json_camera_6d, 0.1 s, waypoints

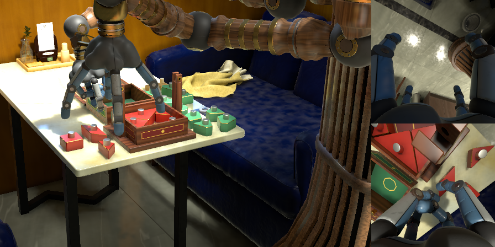R -305 -64 2130, 17 88 45, -89 33 -30, 0, tips 0 11 161, 24 -1 179, 0 -25 113, -25 0 179. L -167 -33 1440, -2 92 39, -20 -38 90, 195, tips 0 110 179, 110 0 179, 0 -110 179, -110 0 179. Base. Camera 895, 2 -92 -39
{"right": {"position": [-0.305, -0.064, 2.130], "rotation": [0.412, 0.348, -0.842, -0.895, 0.329, -0.302], "gripper": 0.000, "thumb": [0.000, 0.011, 0.161], "index": [0.024, -0.001, 0.179], "middle": [0.000, -0.025, 0.113], "ring": [-0.025, 0.000, 0.179]}, "left": {"position": [-0.167, -0.033, 1.440], "rotation": [-0.979, 0.065, -0.194, -0.204, -0.384, 0.900], "gripper": 0.195, "thumb": [0.000, 0.110, 0.179], "index": [0.110, 0.000, 0.179], "middle": [0.000, -0.110, 0.179], "ring": [-0.110, 0.000, 0.179]}, "base": [0.000, 0.000, 0.000]}

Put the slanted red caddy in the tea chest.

{"right": {"position": [-0.316, -0.025, 2.106], "rotation": [0.367, 0.368, -0.854, -0.904, 0.360, -0.233], "gripper": 0.000, "thumb": [0.000, 0.014, 0.157], "index": [0.024, -0.001, 0.179], "middle": [0.000, -0.026, 0.114], "ring": [-0.024, 0.001, 0.179]}, "left": {"position": [-0.165, -0.033, 1.440], "rotation": [-0.979, 0.064, -0.195, -0.205, -0.386, 0.900], "gripper": 0.195, "thumb": [0.000, 0.110, 0.179], "index": [0.110, 0.000, 0.179], "middle": [0.000, -0.110, 0.179], "ring": [-0.110, 0.000, 0.179]}, "base": [0.000, 0.000, 0.001]}
